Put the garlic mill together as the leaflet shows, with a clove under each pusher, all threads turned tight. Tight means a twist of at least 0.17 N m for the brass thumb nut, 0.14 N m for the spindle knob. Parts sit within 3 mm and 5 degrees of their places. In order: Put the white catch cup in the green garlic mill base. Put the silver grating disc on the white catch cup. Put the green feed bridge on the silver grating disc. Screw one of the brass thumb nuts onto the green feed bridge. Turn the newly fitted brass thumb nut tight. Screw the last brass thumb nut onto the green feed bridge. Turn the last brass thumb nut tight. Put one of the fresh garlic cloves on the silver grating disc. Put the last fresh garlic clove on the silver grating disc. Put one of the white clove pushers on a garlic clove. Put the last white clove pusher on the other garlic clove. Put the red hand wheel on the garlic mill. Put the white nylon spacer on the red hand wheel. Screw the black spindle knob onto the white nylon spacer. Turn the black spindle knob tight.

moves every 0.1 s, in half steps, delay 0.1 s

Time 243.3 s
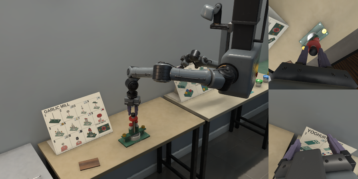C526 R586700777459558570545446571094e686705762 L491731634500600500599500484035e534636579

L500500500500388500500
L500500500500388500500e500506494
L501500499500388500500e500496503
L500500500500388500500
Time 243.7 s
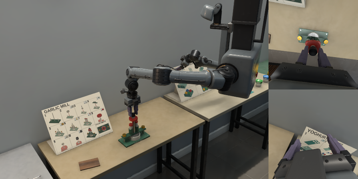C526 R586700777459558570545446571094e686705762 L491731634500600500576500565035e533640578

L500500500500388500500e500498500
L499502499500386500500
L499498501500386500500e500498503
L501500499499388499500
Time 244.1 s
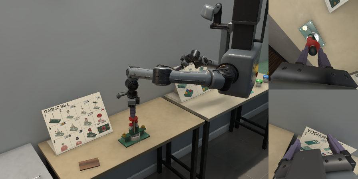C526 R586700777459558570545446571094e686705762 L491731634500600500500500600035e533640578

L500498500500388500500e501494499
L500502500500388500500
L500500500500388500500e500498503
L500500500500388500500e500496503
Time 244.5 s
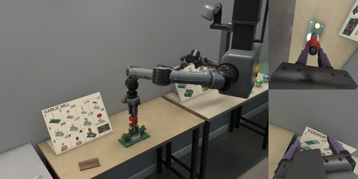C526 R586700777459558570545446571094e686705762 L491731634500600500424500565035e533640578

L500498500500388500500e500496503
L500500500500388500500e500500500
L500500500500388500500e500502500
L500500500501388499500e500500500
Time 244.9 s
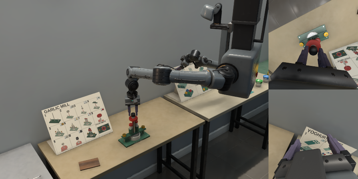C526 R586700777459558570545446571094e686705762 L491731634500600500401500485035e533639578

L500500500501386499500
L500500500500386500500e500498503
L501500499499388499500
L500498500500388500500
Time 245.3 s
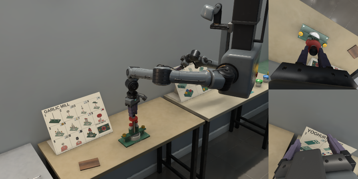C526 R586700777459558570545446571094e686705762 L491731634500600500447500415035e533640578

L499502499500416500500e499512496
L500502500500464500500
hold
hold
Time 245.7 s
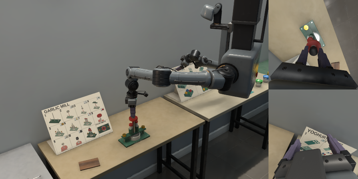C526 R586699777459558570545446571094e686705762 L491731634500600500493500400035e533641577

L500500500500500500466
hold
hold
hold
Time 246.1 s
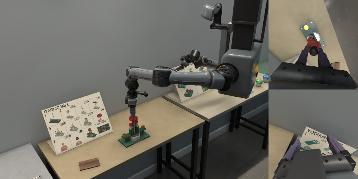C526 R586699777459558570545446571094e686705762 L491731634500600500493500400031e533642577

hold
hold
hold
L500502500501524499500
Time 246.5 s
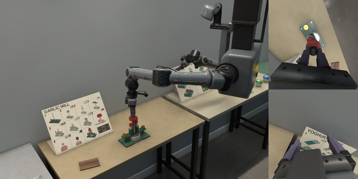C526 R586700777459558570545446571094e686705762 L491731634500600500494500400027e533641577

L500504500501558499500
L499506499501586499500e501486504
L500506500501604499500
L500506500500610500500
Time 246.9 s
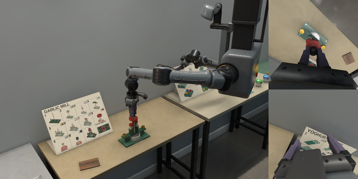C526 R586699777459558570545446571094e686705762 L491731634500600500447500415027e533640578

L500506500500614500500e503484506
L500506500500614500500
L500506500501614499500e504480507
L500506500501614499500e503488503
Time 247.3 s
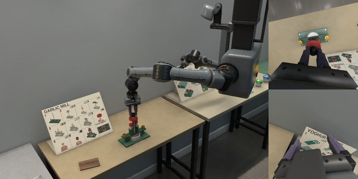C526 R586700777459558570545446571094e686705762 L491731634500600500401500484027e534636579

L499506499500614500500
L499506499500614500500e499506499
L499506499500614500500
L500506500501614501500e500502497
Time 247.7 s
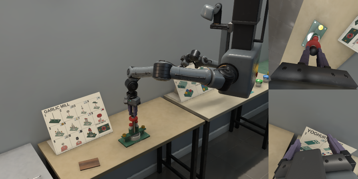C526 R586699777459558570545446571094e686705762 L491731634501600500424500565026e534634580

L500506500501614501500e499508499
L499506499500614500500
L499506499501614501500e500500497
L499506499501614501500e499504496
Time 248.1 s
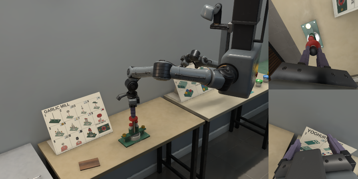C526 R586699777459558570545446571094e686705762 L491731634501600500500500600026e534634580

L500506500500614500500e499510496
L500506500501614499500
L500506500501614499500e500502497
L499506499501614501500
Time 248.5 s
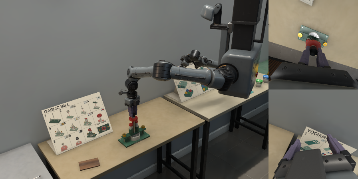C526 R586700777459558570545446571094e686706762 L491731634501600500576500565026e534634580

L499506499503614500500e499504499
L499506499500614500500
L500506500500614500500e500504497
L500506500500614500500
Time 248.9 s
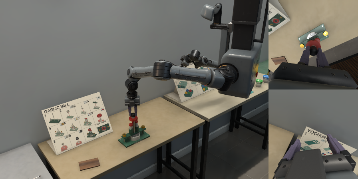C526 R586700777459558570545446571094e686705762 L491731634500600500599500484026e534633580

L499506499500612500500
L499506499500584500500
L499506499500538500500
hold
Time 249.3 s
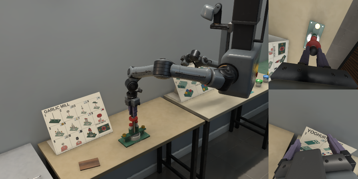C526 R586699777459558570545446571094e686705762 L491731634501600500566499425026e535632581

hold
L500500500
hold
hold
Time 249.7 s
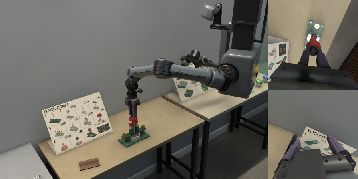C526 R586700777459558570545446571094e686705762 L491731634501600500565499424026e535632581

hold
L500500500500500500510
L500500500500500500508
hold
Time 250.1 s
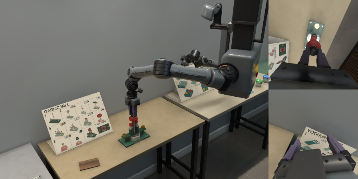C526 R586699777459558570545446571094e686705762 L491731634501600500565499424026e535632581

hold
L500500500500496500500
L500504500501470501500
L499510499501436501500
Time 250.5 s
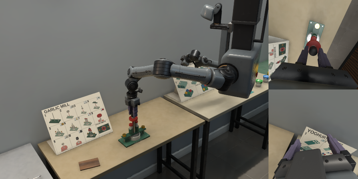C526 R586699777459558570545446571094e686705762 L491731634500600500569500427034e535632581

L499508499500410500500
L500504500500394500500
L500500500500390500500
L499500499500388500500
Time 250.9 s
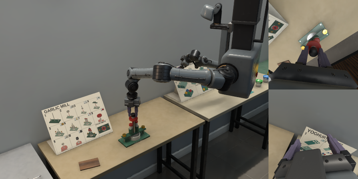C526 R586699777459558570545446571094e686705762 L491732634500600500599500489034e534636579

L500500500500386500500
L501500501500386500500e499512496
L500502500500388500500
L500500500500388500500e500502500
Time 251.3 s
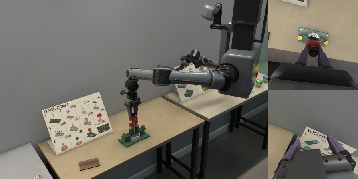C526 R586699777459558570545446571094e686705762 L491732634499600500572500569034e533640577

L500500500501388499500
L499498501501388499500e500496503
L500502497499386499500
L500500500500388500500e500494506
